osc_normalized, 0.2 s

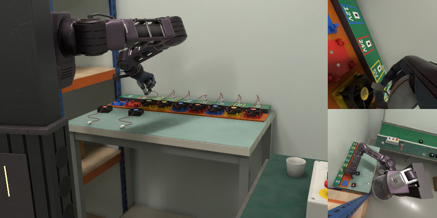R 544 -197 61, 6 -40 -92, 100 -4 9, 4, tips 15 27 90, 15 49 92, 5 38 55, -8 35 48, -18 35 44. Base. Camera -884 -584 379, 94 22 -25, 22 -98 -3

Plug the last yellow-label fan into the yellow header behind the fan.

[0.183, -0.084, -0.034, -0.111, 0.001, -0.181, 1.00, -0.001, 0.012, -0.006, 0.000, -0.017, -0.011, 0.000, -0.002, -0.007, 0.000, 0.006, -0.004, -0.001, -0.002, -0.007, 0.000, 0.000, 0.000]
